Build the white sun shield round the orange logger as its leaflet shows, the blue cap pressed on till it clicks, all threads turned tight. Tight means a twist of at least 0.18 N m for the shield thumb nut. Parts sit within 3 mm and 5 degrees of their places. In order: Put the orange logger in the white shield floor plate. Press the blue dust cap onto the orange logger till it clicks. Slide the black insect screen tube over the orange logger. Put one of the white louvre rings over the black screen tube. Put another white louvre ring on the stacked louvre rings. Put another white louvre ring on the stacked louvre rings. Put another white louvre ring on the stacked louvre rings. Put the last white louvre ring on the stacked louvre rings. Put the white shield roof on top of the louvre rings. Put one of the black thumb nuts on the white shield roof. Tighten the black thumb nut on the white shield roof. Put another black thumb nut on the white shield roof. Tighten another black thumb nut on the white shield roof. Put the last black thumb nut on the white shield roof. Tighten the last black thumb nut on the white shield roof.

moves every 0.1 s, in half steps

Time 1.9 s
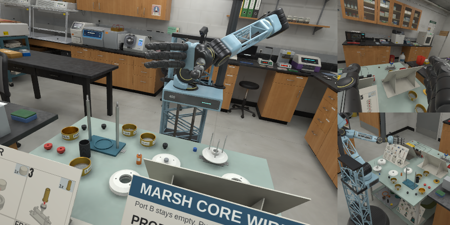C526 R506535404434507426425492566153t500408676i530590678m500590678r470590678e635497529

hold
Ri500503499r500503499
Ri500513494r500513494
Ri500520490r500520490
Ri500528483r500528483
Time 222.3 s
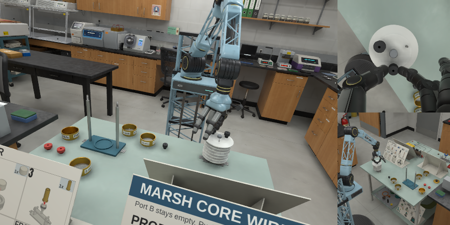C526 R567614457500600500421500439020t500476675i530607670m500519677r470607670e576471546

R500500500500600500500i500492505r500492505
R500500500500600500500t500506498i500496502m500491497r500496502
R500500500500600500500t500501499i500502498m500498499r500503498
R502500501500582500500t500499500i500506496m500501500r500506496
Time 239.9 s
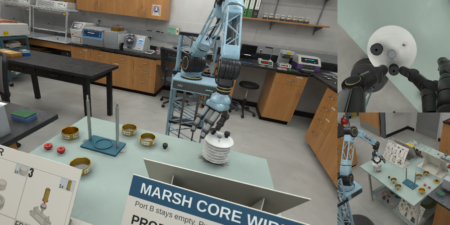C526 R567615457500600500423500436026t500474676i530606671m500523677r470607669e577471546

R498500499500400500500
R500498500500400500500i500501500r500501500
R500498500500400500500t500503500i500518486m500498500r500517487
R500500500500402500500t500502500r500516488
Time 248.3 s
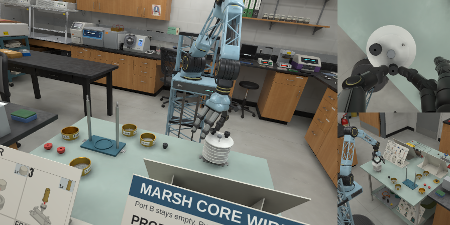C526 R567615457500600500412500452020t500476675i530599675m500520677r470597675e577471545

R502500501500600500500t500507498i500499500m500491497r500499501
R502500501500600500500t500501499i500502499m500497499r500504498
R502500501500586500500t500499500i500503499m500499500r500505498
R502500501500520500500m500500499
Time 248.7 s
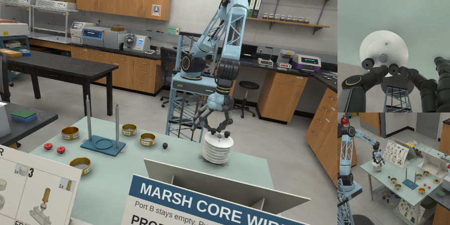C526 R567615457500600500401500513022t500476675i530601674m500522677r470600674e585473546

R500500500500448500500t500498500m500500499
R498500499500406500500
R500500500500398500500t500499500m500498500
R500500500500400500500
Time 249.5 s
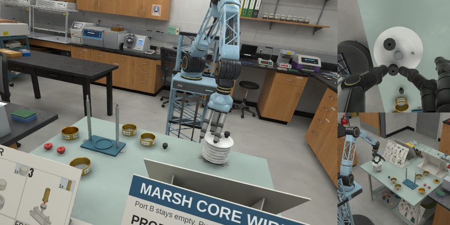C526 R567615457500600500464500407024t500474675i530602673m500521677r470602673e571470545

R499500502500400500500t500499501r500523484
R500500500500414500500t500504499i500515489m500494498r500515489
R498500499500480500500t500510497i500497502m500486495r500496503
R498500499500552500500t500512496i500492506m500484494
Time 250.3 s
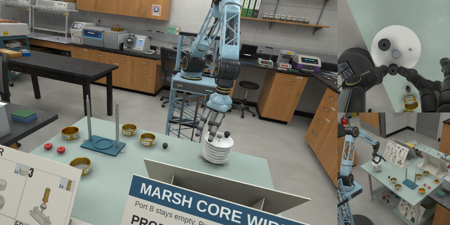C526 R567615457500600500434500425020t500476675i530608669m500519677r470609669e573471545

R500500500500600500500i500492505r500492505
R502500501500600500500i500492505r500492505
R502500501500600500500t500507498i500496502m500490497r500496502
R502500501500600500500t500501500i500503498m500497500r500502498
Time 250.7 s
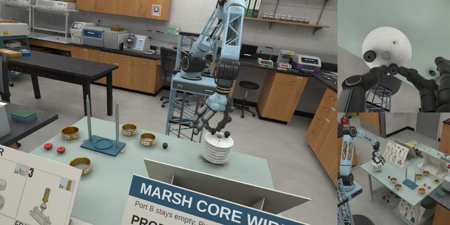C526 R567615457500600500401500486020t500476675i530601673m500519677r470601674e581472545

R502500501500588500500t500499500i500506497m500499500r500506497e546512501
R503500499500522500500i500505497m500500499r500505497
R503500499500448500500t500498500m500500499
R500500500500406500500t500499500
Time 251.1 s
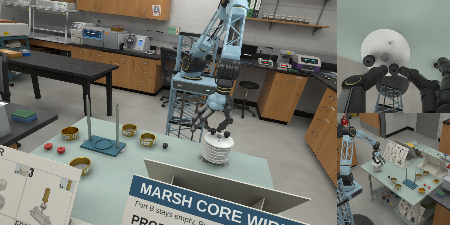C526 R567615457500600500401500487025t500475675i530606670m500522677r470606671e584473546

R498500499500398500500t500500499
R502500501500398500500t500501500m500497499
R500500500500398500500
R499500502500400500500
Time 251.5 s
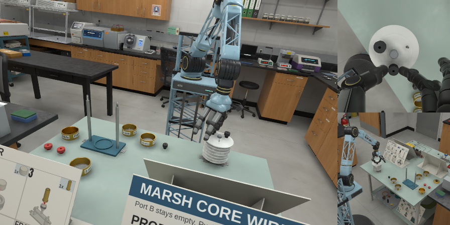C526 R567615457500600500434500425024t500475675i530607670m500521677r470606670e575471545

R500498500500400500500m500497499
R500498500500400500500i500518488m500498500r500518487
R498498499500400500500t500506498i500513492m500493498r500513491
R500500500500408500500t500510497i500501499m500487496r500502499
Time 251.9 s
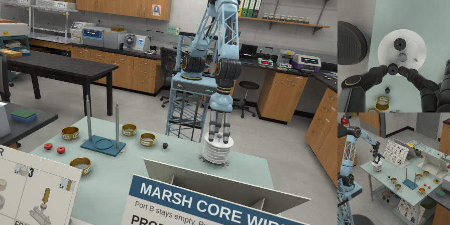C526 R567615457499600500499500400022t500475675i530620661m500520677r470619662e567470545

R500500500500440500500t500511496i500494504m500486495r500492506
Rt500511497i500492506
Ri500492505r500492505
Ri500492505r500492505
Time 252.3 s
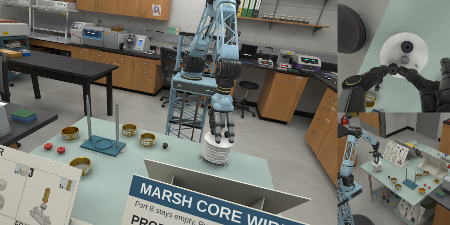C526 R567615457500600500517500401020t500476675i530609669m500519676r470609669e564470545

Ri500492505r500492505
R500500500500522500500i500492505r500492505
R498500499500558500500
R498500499500588500500
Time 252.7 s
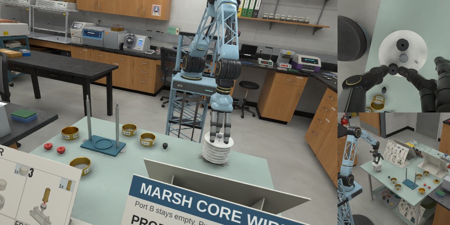C526 R567615457500600500491500400020t500476675i530600674m500519676r470600674e566470545

R500500500500600500500e544504500
R500500500500600500500
R500500500500600500500
R500500500498600499500
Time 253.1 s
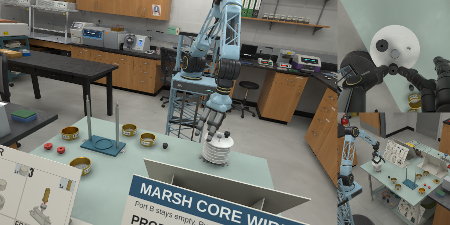C526 R567615457500600500428500431020t500476675i530599675m500519677r470599675e574471545

R500500500498600499500
R500500500500600500500t500509497m500488496
R500502500500600500500t500504499m500494499
R502502501500600500500t500499500m500499500
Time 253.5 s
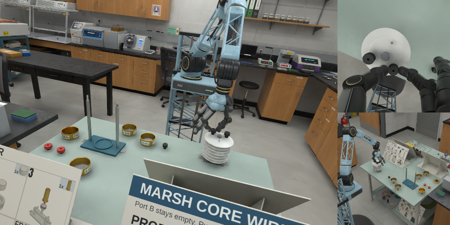C526 R567615457500600500400500495021t500477675i530599675m500520677r470599675e582472545

R502500501500558500500m500500499
R503502499500482500500t500499500m500500499e500502500
R500502500500422500500t500498500m500499499
R500500500500400500500t500499500
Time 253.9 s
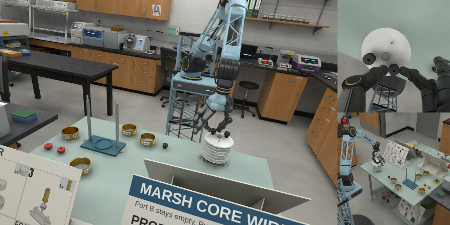C526 R567615457500600500402500478025t500475675i530599675m500523677r470599675e583473546

R500498500500398500500
R500498500500398500500
R500500500500400500500
R500500500500400500500m500498500
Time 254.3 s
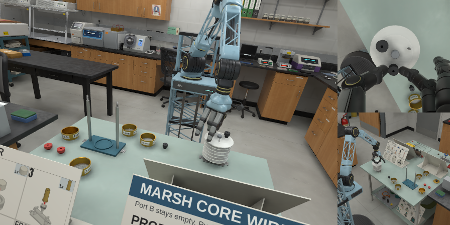C526 R567615457500600500441500419024t500475675i530599675m500522677r470599675e574471545

R500500500500400500500t500499500i500512493m500501501r500512493
R499498502500400500500i500526482m500499501r500525482
R500500500500400500500t500502500i500522484m500498500r500522484
R500500500500444500500t500507498i500508493m500491497r500508494
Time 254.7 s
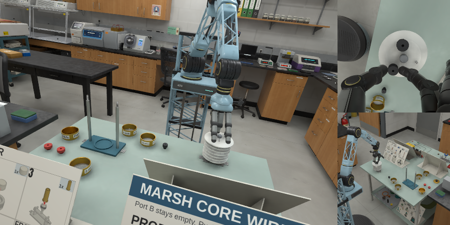C526 R567615457500600500506500400023t500474676i530621660m500521677r470621660e566470545

R498500499500520500500t500511497i500496503m500486495r500494505
R498500499500578500500t500511497i500492506m500486495r500492506
R500500500500598500500t500512497i500492506m500486495r500492506
R500500500500602500500i500492505r500492505e545504503
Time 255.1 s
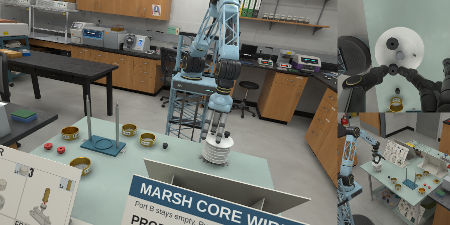C526 R567615457500600500457500410020t500476675i530613666m500519677r470613667e569470545

R500500500500602500500i500492505r500492505
R500500500500600500500t500511496i500492505m500485494r500492505
R500500500500600500500i500492505r500492505
R499500502500600500500t500509497i500493504m500486495r500493504
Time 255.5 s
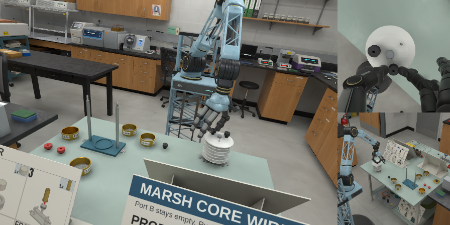C526 R567615457500600500408500461020t500477675i530603672m500520677r470603673e578472545

R500500500500600500500t500504499i500499500m500494498r500499500
R500500500500600500500t500499500i500505497m500499500r500505497e549512503
R500500500500556500500m500501500
R502500501499482502500t500499500
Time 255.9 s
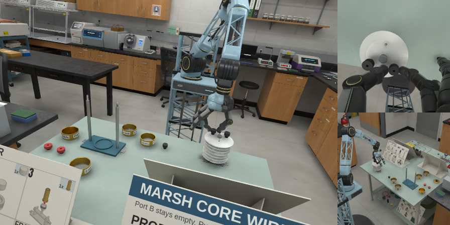C526 R567615457500600500401500510023t500476676i530606670m500522678r470606671e586474546

R499500502500422500500t500499500
R499500502500400500500t500498500m500500499
R501500498500398500500
R501500498500400500500
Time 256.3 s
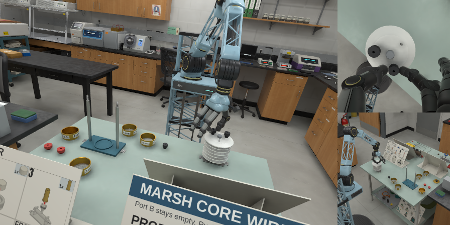C526 R567615457500600500416500445025t500474676i530607670m500523677r470606671e578472545

R500498500500400500500
R499498502500400500500
R499498502500400500500t500501500i500518487m500502501r500518486
R500500500500400500500t500504500m500499501
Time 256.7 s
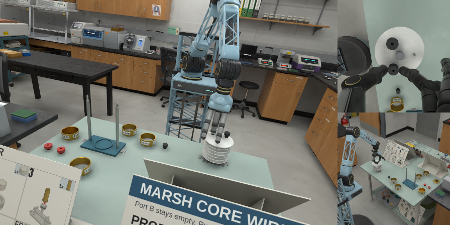C526 R567615457500600500473500404026t500474676i530617664m500523677r470615665e570470545

R500500500500400500500m500498501
R500500500500444500500t500502499i500503497m500498499r500505496
R498500499500518500500t500506498i500498502m500492497r500497503
R498500499501578498500t500510496i500493506m500486495r500493505
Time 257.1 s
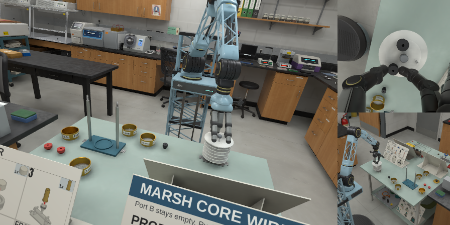C526 R567615457500600500492500400022t500475676i530623659m500520677r470622659e566470545

R500500500501600498500t500511496i500493506m500486495r500492506e544504500
R498500499500602500500t500512496i500492506m500486495r500492506
R500500500500600500500i500492506r500492505
R500498500500600500500i500492506r500492505
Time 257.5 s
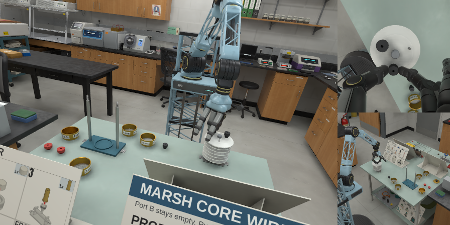C526 R567615457500600500428500430020t500477675i530613667m500520677r470611666e574471545

R500498500500600500500i500492505r500492505
R500500500500600500500t500509497i500494504m500487496r500494504
R500500500500600500500t500504499i500500499m500494498r500499500
R499500502500600500500t500499500i500506496m500499500r500504497
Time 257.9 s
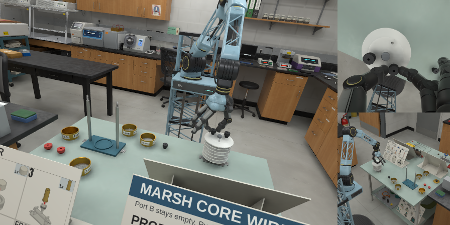C526 R567615457500600500400500494021t500477675i530607670m500521677r470606670e582472545

Rm500500499
R500500500499482502500t500499500m500500499
R500500500499422502500t500499500m500500499
R500498500500400500500m500499500
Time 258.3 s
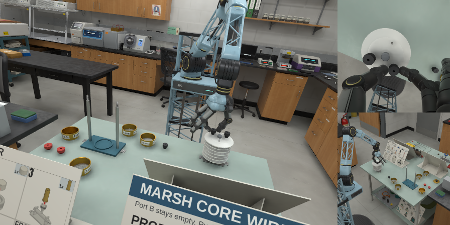C526 R567615457500600499402500478024t500475675i530613667m500522677r470610667e582472546

R500498500500400500500t500499500
R500500500500400500500
R500500500500400500500
R500500500500400500500e466496499
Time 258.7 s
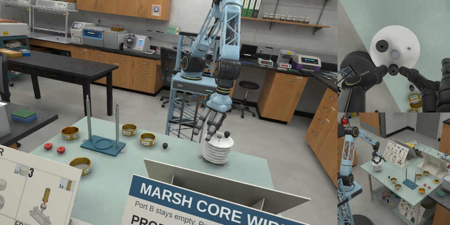C526 R567615457500600500441500419024t500475676i530613667m500522677r470610667e574471545

R500498500500400500500i500508494m500502501r500510494
R502500501500400500500i500512490m500498501r500515490
R498500499500400500500t500503499i500509492m500497499r500511492
R497500501500444500500t500507498i500501499m500490497r500499501
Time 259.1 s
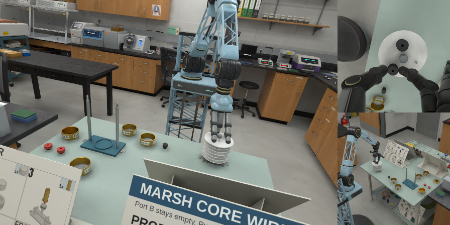C526 R567615457500600500506500400023t500474676i530620661m500521677r470623659e566470545

R500500500500518500500t500511496i500496503m500485494r500492506
R500498500500578500500i500494505
R500498500500600500500t500511497i500494505m500486495r500492506
R500498500500602500500t500511497i500496503r500492505
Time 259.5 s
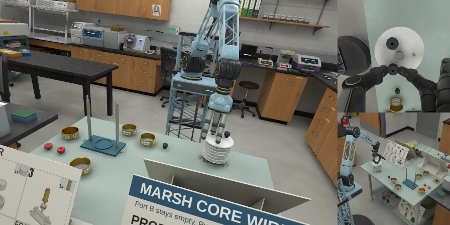C526 R567615457500600500457500410020t500476675i530612668m500519677r470614666e570470545

R500500500500602500500i500496502r500492505
R500500500500600500500i500497502r500492505
R500500500500600500500i500497502r500492505
R500500500500600500500t500509497i500495503m500487495r500493504
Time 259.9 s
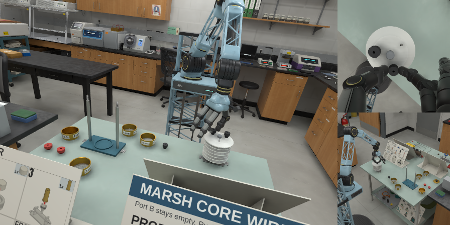C526 R567615456500600500409500460019t500478675i530608670m500520677r470604672e578471545

R498500503500602500500t500504499i500498501m500494498r500499500e548510501
R498500508500602500500t500499500i500501499m500499500r500505497
R499502506500580500500t500498500m500500499
R499502502500540500500t500498500m500500499
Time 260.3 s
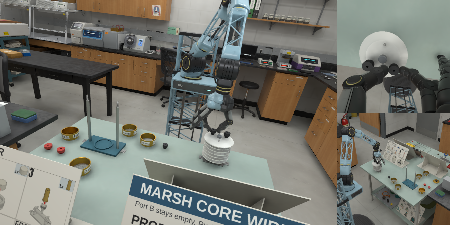C526 R567615457500600500402500520023t500476675i530608670m500522677r470607670e586473546

Rt500498500i500501499
R501500503500500500500m500499500
hold
R500500500500494500500
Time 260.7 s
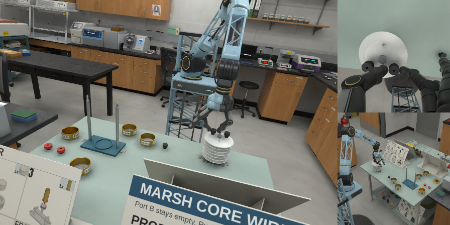C526 R567615457500600500402500521025t500474675i530608669m500523677r470607670e587473546

R500500500500460500500
R500500500500424500500
R501500498500404500500m500498499
R501498498500400500500m500498499
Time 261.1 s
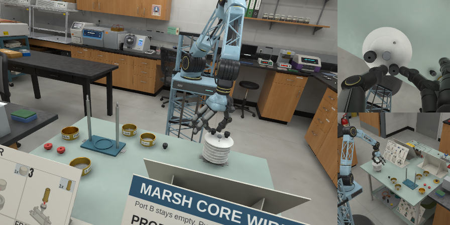C526 R567615457500600500405500469025t500474675i530608669m500523677r470607669e581472545

R500498500500400500500
R500498500500400500500
R500500500500400500500m500498500
R500500500500400500500m500499500
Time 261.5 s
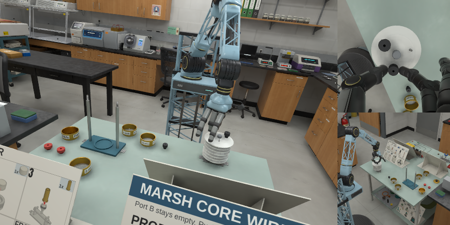C526 R567615457500600500441500419024t500474675i530608669m500522677r470607669e573470545

R500500500500400500500t500501500i500516488m500502501r500517487e468498500
R499498502500400500500t500500501m500501501
R500498500500408500500t500504499i500510492m500494499r500511492
R498500499500440500500t500509497i500496503m500487495r500497503
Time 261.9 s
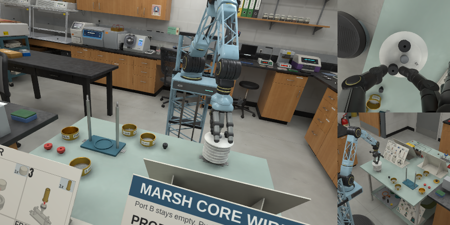C526 R567615457500600500513500401023t500475676i530622659m500520677r470622658e566470545

R498500499t500512496i500492506m500484494r500493506
Ri500492506r500492506
Ri500492506r500492506
Ri500492505r500492505
